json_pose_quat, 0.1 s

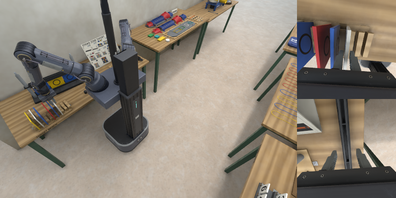R 503 -595 816, 0 0 -100, -1 -100 0, 50. L 296 469 844, -1 0 -100, 1 -100 0, 16. Base. Camera -808 525 1825, 42 -49 -76, -75 -66 2
{"right": {"position": [0.503, -0.595, 0.816], "rotation": [0.002, 1.000, -0.003, -0.002], "gripper": 0.050}, "left": {"position": [0.296, 0.469, 0.844], "rotation": [0.001, 1.000, 0.006, -0.004], "gripper": 0.016}, "base": [0.000, 0.000, 0.000]}

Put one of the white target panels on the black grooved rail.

{"left": {"position": [0.296, 0.470, 0.844], "rotation": [0.001, 1.000, 0.006, -0.003], "gripper": 0.000}}
